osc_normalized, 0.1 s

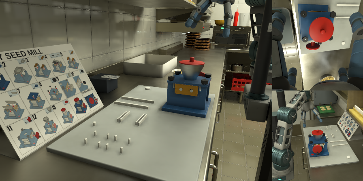R -134 371 1183, -5 24 -97, 71 70 14, 160, tips 0 -93 157, 93 0 157, 0 94 158, -93 0 157. Base. Camera -1016 297 1199, 88 37 -30, 39 -92 1

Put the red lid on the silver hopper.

done
